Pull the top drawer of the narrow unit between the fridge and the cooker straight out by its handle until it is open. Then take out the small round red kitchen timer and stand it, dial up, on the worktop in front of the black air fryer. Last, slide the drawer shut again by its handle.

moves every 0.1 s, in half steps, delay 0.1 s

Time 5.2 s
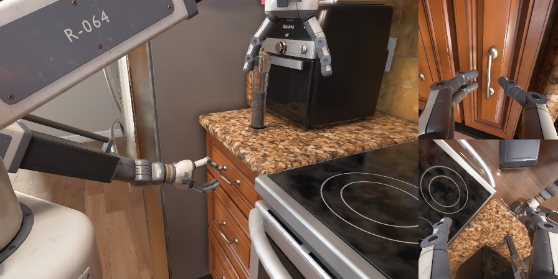C523 R538519390500600500408500540126t500425646i512574647m488574647e519468376 L505613450590524536522403509033t500525646i512475647m488475647e434585412

L528504513502500496500t500494500i500505500m500505500
L520502509t500494500i500505500m500505500
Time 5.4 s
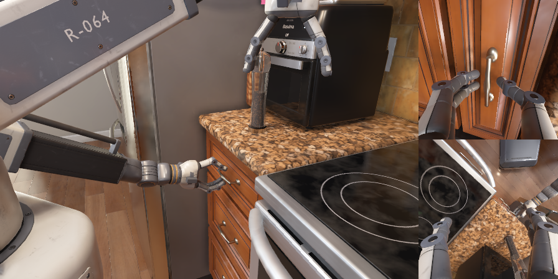C523 R538519390500600500408500540126t500425646i512574647m488574647e519468376 L508614452591522536521402508027t500522646i512478647m488478647e438587415

L510500505501500497500t500494500i500505500m500505500
Lt500495500i500505500m500505500
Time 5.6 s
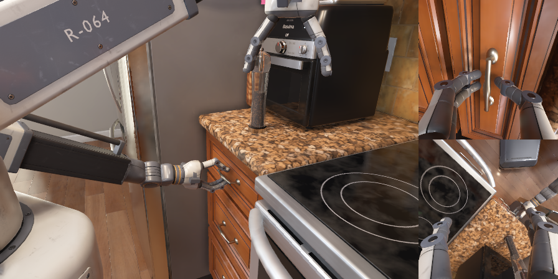C523 R537519390500600500408500540126t500425646i512574647m488574647e519468376 L510614453591521536519402507018t500517645i512481647m488481647e440589416

Lt500495500i500505500m500505500
Lt500496500i500505500m500505500
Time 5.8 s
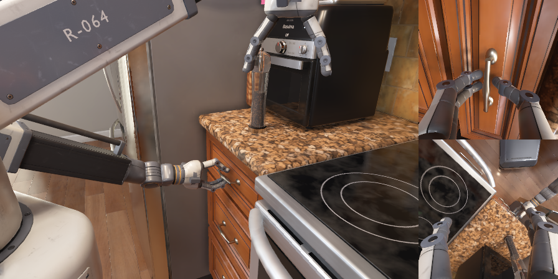C523 R538519390500600500408500540126t500425646i512574647m488574647e519468376 L510614453591520536519402507012t500514645i512484647m488484647e440589416

L500498500t500496500i500505500m500505500
Lt500496500i500505500m500505500
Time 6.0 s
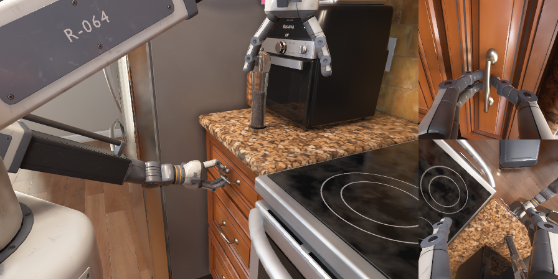C523 R538519390500600500408500540126t500425646i512574647m488574647e519468376 L510615453591520536519402508008t500512645i512486647m488486647e440589416

Lt500496501i500505500m500505500
Lt500496501i500505500m500505500
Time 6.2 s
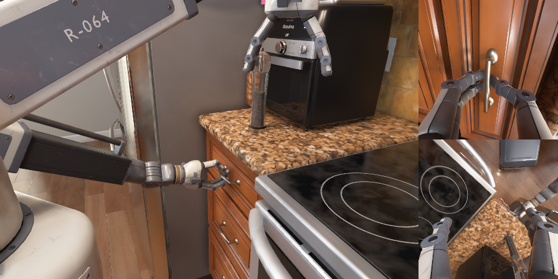C523 R538519390500600500408500540126t500425646i512574647m488574647e519468376 L511615453591520536519402508001t500508645i512490647m488490647e440589416

Lt500497500i500505500m500505500
Lt500498499i500502499m500502499
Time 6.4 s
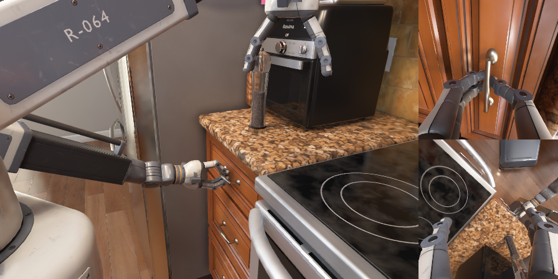C523 R538519390500600500408500540126t500425646i512574647m488574647e519468376 L510614453591521536519402508000t500507646i512492647m488492647e440589416

Lt500490495i500508497m500508497
Lt500482490i500514493m500514493
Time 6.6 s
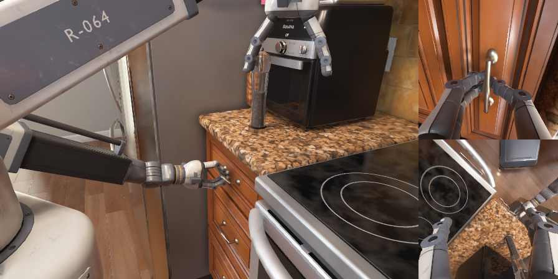C523 R538519390500600500408500540126t500425646i512574647m488574647e519468376 L511615453591521536519402508000t500505645i512494646m488494646e440589416

Lt500481489i500515493m500515493
Lt500481489i500514493m500514493
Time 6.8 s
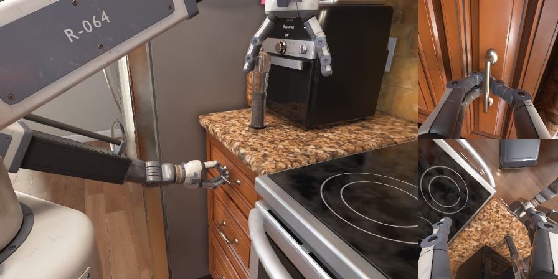C523 R538519390500600500408500540126t500425646i512574647m488574647e519468376 L511614453591521536519402508000t500502644i512497645m488497645e440589416

Lt500479487i500515492m500515492
hold
Li500515492m500515492
L487498494499500503500
L475498490498500504500
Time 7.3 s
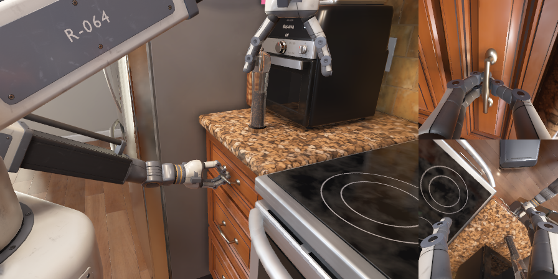C523 R538519390500600500408500540126t500425646i512574647m488574647e519468376 L511614453591521536519402508000t500502644i512498645m488498645e440588416

L459500484497502507500
L440500477497502509500
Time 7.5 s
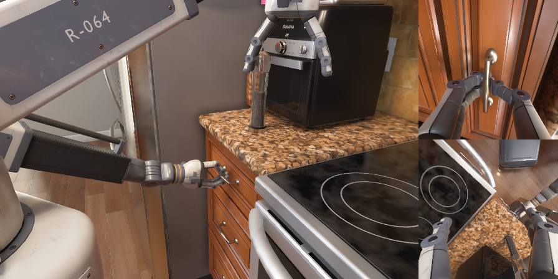C523 R538519391500600500408500540126t500425646i512574647m488574647e519468376 L509614453591522536521403508000t500502644i512497645m488497645e438587415

L421500470496504512500
L412498467495506515500
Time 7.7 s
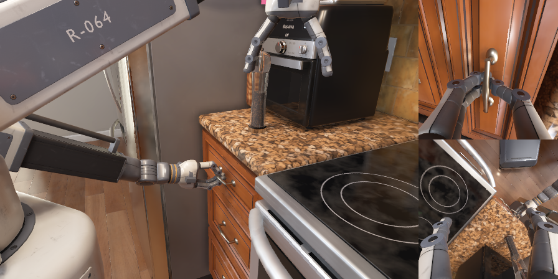C523 R538519390500600500408500540126t500425646i512574647m488574647e519468376 L505614451590525535523403509000t500502644i512498645m488498645e435586415

L405498464494510516500
L396498461495514518500
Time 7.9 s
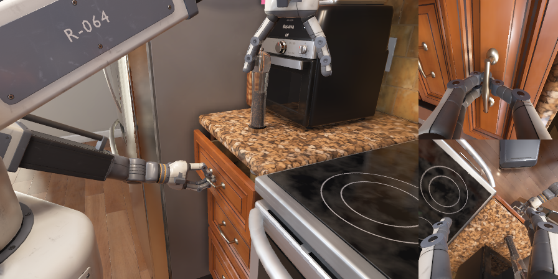C523 R538519390500600500408500540126t500425646i512574647m488574647e519468376 L495615447589532532530405510000t500502644i512498645m488498645e424581411

L390500460495518518500
L389500458497520517500
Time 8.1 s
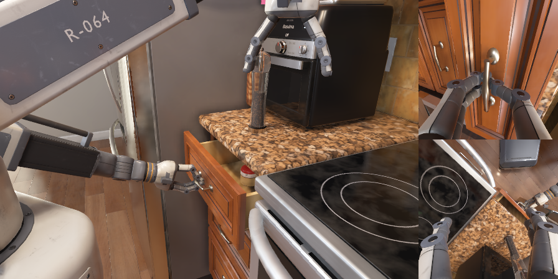C523 R538519390500600500408500540126t500425646i512574647m488574647e519468376 L485615442589537526536407510000t500502644i512498645m488498645e415578410

L389498458495520515500
L388498456495522515500
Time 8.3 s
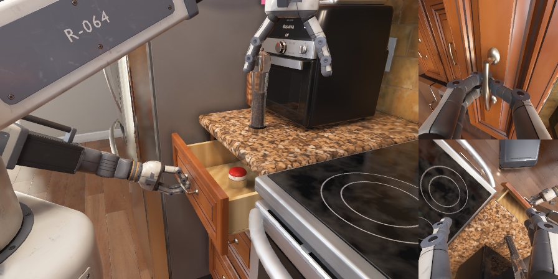C523 R538519390500600500408500540126t500425646i512574647m488574647e519468376 L474615438588543520542410509000t500501644i512498645m488498645e406575409

L388498456497522514500
L391498457500522514500
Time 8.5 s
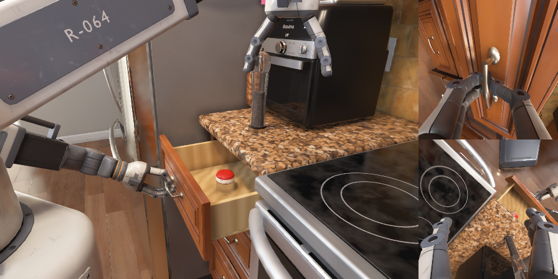C523 R538519390500600500408500540126t500425646i512574647m488574647e519468376 L466615435588546514546411507000t500501644i512498645m488498645e402573408

L391498457499522513500
L393498457499522513500
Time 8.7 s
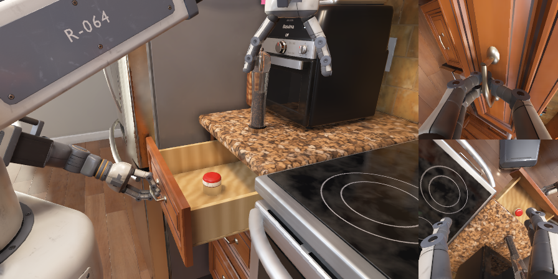C523 R538519390500600500408500540126t500425646i512574647m488574647e519468376 L452615429585551506551414503000t500501644i512498645m488498645e389569406

L396498458499520510500
L403498461500520507500
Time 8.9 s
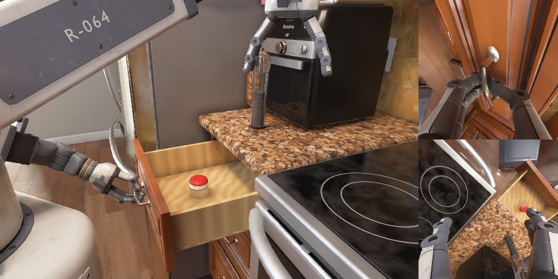C523 R538519390500600500408500540126t500425646i512574647m488574647e519468376 L444616425584554501554416501000t500501644i512498645m488497645e385568406

L415500465499518506500
L431500471499516506500
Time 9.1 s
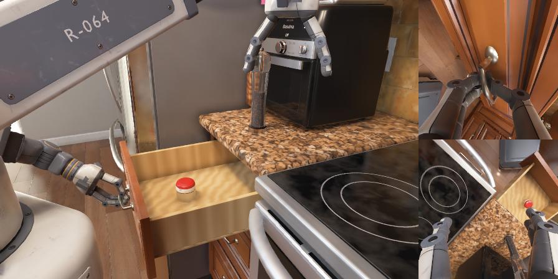C523 R538519390500600500408500540126t500425646i512574647m488574647e519468376 L432616420582557495557418496000t500502644i512498644m488497645e375566404

L450498478499512503500
L466498484501508502500
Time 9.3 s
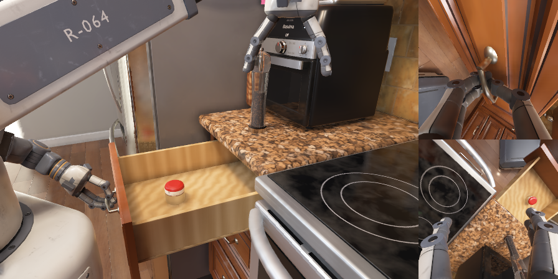C523 R537519390500600500408500540126t500425646i512574647m488574647e519468376 L425616418581558491558419494000t500502644i512498644m488497645e371565403

L482500490500506500500m500516491
hold
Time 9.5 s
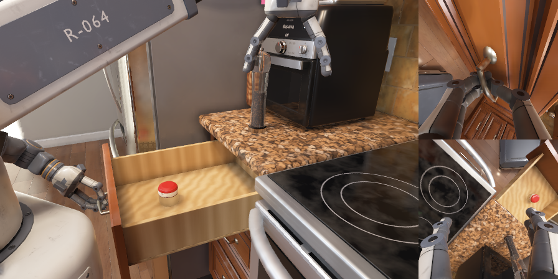C523 R537519390500600500408500540126t500425646i512574647m488574647e519468376 L422616416580559490558419493000t500502644i512498644m488497645e370565403

hold
hold
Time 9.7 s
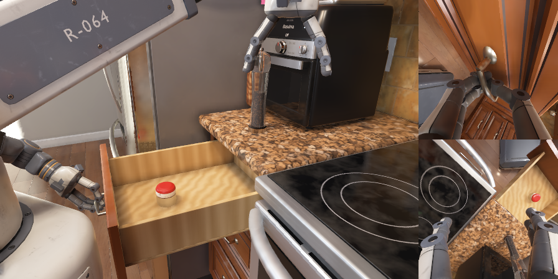C523 R537519390500600500408500540126t500425646i512574647m488574647e519468376 L421616416580559489558419492000t500502644i512498644m488497645e369565403

R481514508503500498500t500508500i500492500m500492500
R460532519505500497500t500512500i500488500m500488500
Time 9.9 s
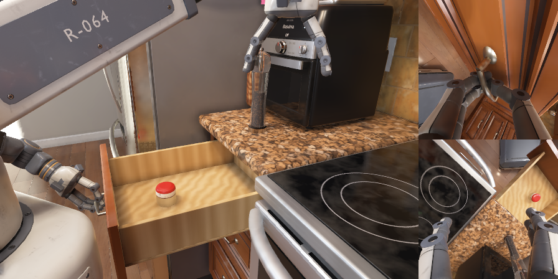C523 R537519391500600500408500540126t500425646i512573647m488573647e518469376 L421616416580559489558419492000t500502644i512498644m488497645e369565403

R439550530508500497500t500511500i500489500m500489500
R431560538509500496500t500509499i500490499m500490499
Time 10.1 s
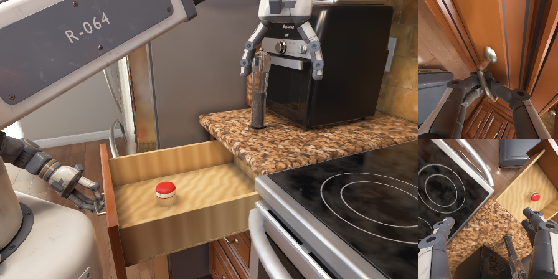C523 R533524393502600502408500540112t500434646i512564647m488564647e512474377 L421616416580559489558419492000t500502644i512498644m488497645e369565403

R425568539511500495500t500507500i500496500m500496500
R422570541511500495500t500506500i500496500m500496500
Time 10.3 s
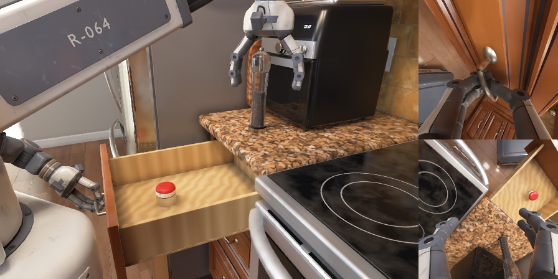C523 R527529396502600505408500540104t500438646i512560647m488560647e508477377 L421616416580559489558419492000t500502644i512498644m488497645e369565403

R419568541511500495500t500500501
R420568543512500497500t500505502i500490501m500490501
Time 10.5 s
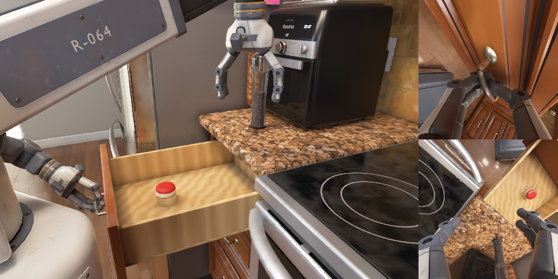C523 R519536401504600509408500540098t500442646i512558647m488558647e500484378 L421616416580559489558419492000t500502644i512498644m488497645e369565403

R422568541512500497500t500501500i500497500m500497500
R422570541512500497500i500500499m500500499
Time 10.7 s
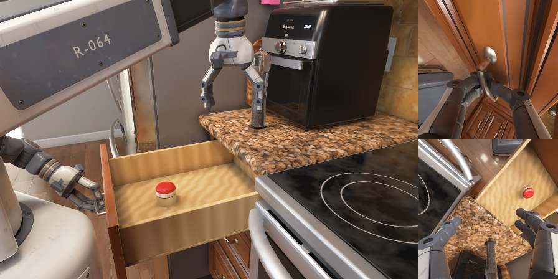C523 R509545407506599514408500540092t500444647i512553647m488553647e489493379 L421616416580559489558419492000t500502644i512498644m488497645e369565403

R420570543513500494500t500510499i500494500m500494500
R419570541513500494500t500501499i500501500m500501500
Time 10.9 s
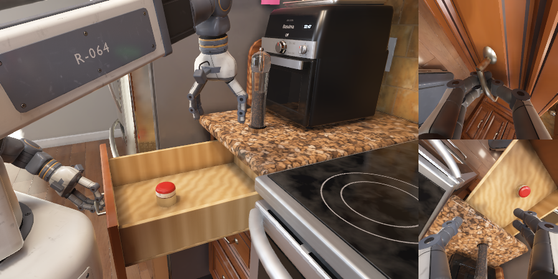C523 R503551410507598516408500540091t500444647i512553647m488553647e485496380 L421616416580559489558419492000t500502644i512498644m488497645e369565403

R421568540511498495500t500499499i500502500m500502500
R422568541512498497500
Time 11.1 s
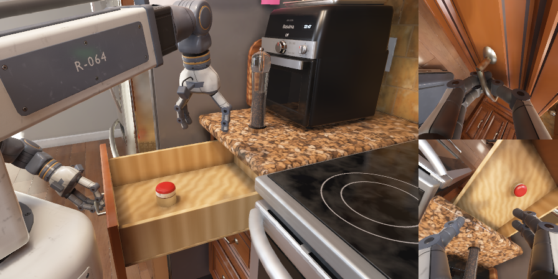C523 R495558415510597521408501540084t500450646i512550647m488550647e477503380 L421616416580559489558419492000t500502644i512498644m488497645e369565403

R422570541512500497500
R422570541511500495500
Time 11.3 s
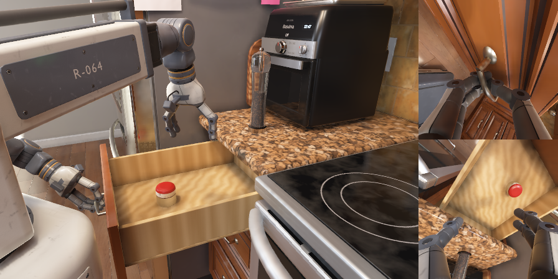C523 R485567420511596525408500540091t500446645i512554647m488554647e466512382 L421616416580559489558419492000t500502644i512498644m488497645e369565403

R424572540511500495500
R428574540512500497500
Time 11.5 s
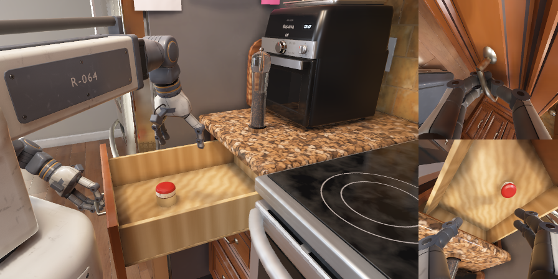C523 R477575425513595529408501540091t500445645i512554647m488554647e459519384 L421616416580559489558419492000t500502644i512498644m488497645e369565403

R438580536512500497500
R451584532511498495500
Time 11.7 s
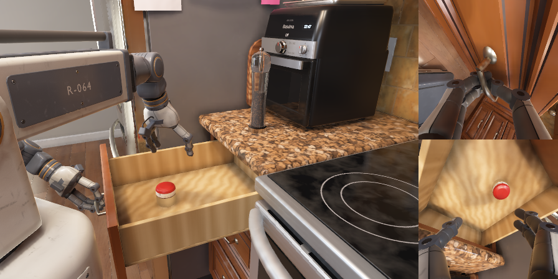C523 R472581428514594532408500540091t500445645i512554647m488554647e456522384 L421616416580559489558419492000t500502644i512498644m488497645e369565403

R469580522511498495500
R484570515509500496500
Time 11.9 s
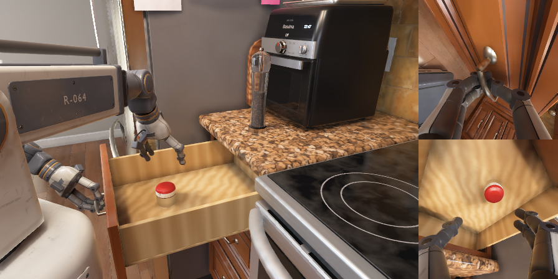C523 R467590432516592535408501540091t500445645i512554647m488554647e451530386 L421616416580559489558419492000t500502644i512498644m488497645e369565403

R494554509508500497500
R498540504
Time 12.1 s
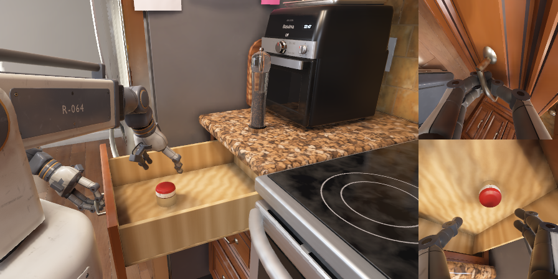C523 R465598434517591538408501540091t500445645i512554647m488554647e449536386 L421616416580559489558419492000t500502644i512498644m488497645e369565403

R500520500503500501500
hold
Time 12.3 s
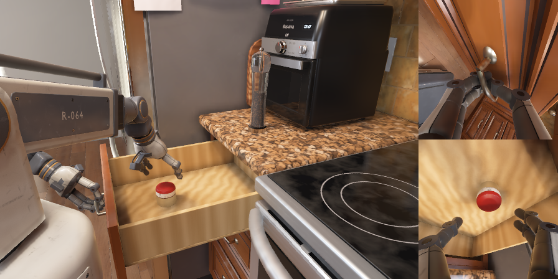C523 R464603434518590540408500539091t500445645i512554647m488554647e449541386 L421616416580559489558419492000t500502644i512498644m488497645e369565403

hold
hold
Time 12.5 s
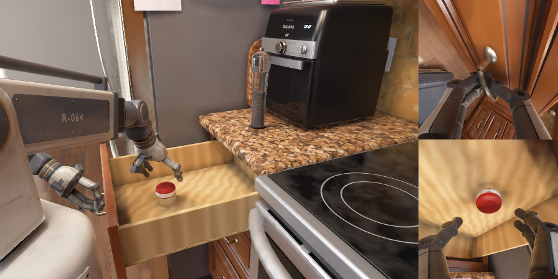C523 R464603434517590540408500540091t500445645i512554647m488554647e449541386 L421616416580559489558419492000t500502644i512498644m488497645e369565403

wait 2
R499496498
hold
R499496498
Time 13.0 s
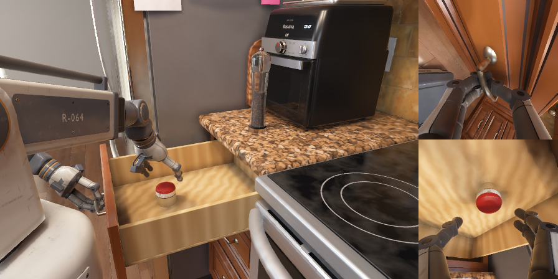C523 R464603434517590540408500540091t500445645i512554647m488554647e449541386 L421616416580559489558419492000t500502644i512498644m488497645e369565403

hold
hold
R500520500t500505500i500496500m500496500
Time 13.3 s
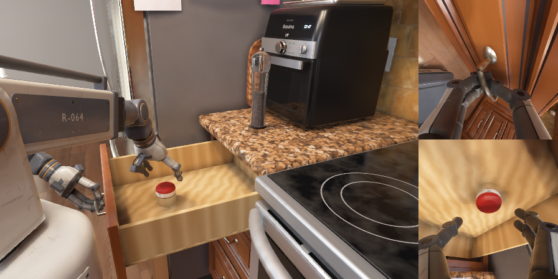C523 R464603434517590540408500540091t500445645i512554647m488554647e449541386 L421616416580559489558419492000t500502644i512498644m488497645e369565403

R500544500 Lt500479486i500513493
R498560501i500496500m500496500
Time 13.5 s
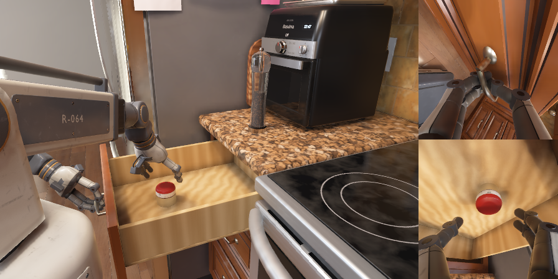C523 R464607435517590540408500540086t500449645i512551647m488551647e449544386 L421616416580559489558419492000t500502644i512498644m488497645e369565403

R498562501t500505500i500496500m500496500
R498556501t500499500i500498500m500498500
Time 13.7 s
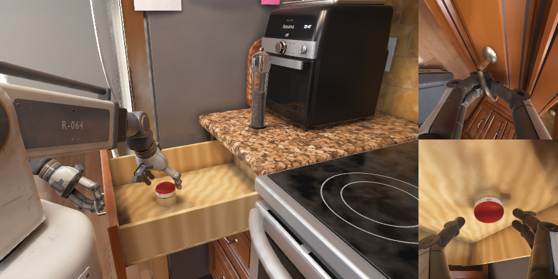C523 R464614435517590540408500540082t500451645i512550647m488550647e449550387 L421616416580559489558419492000t500501644i512498644m488497645e369565403

R497548499t500503500i500495500m500495500
R499534498t500511500i500489500m500489500
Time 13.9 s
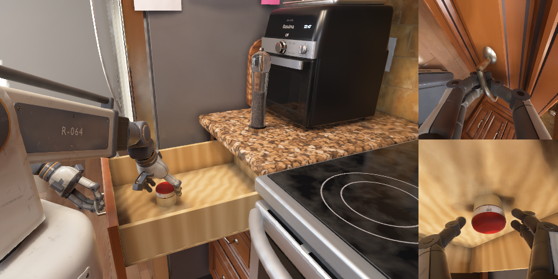C523 R464618435517590540408500540081t500451645i512549647m488549647e449552387 L421616416580559488558419492000t500501644i512498644m488497645e369565403

R499522498t500499500i500501500m500501500
R500510500
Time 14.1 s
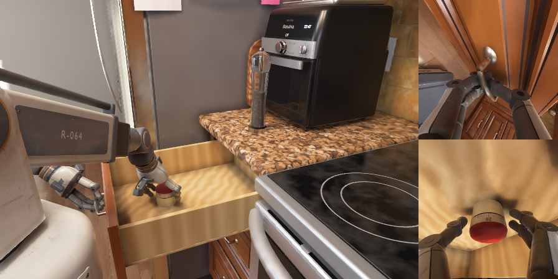C523 R464622435517590540408500540069t500457646i512543647m488543647e449556388 L421616416580559488558419492000t500501644i512498644m488497645e369565403

hold
hold
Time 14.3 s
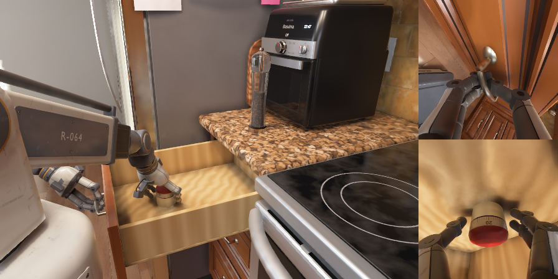C523 R464623435517590540408500540080t500450645i512548647m488548647e449557388 L421616416580559488558419492000t500501644i512498644m488497645e369565403

hold
Rt500504500i500496500m500496500
Rt500505500
Ri500495500m500495500
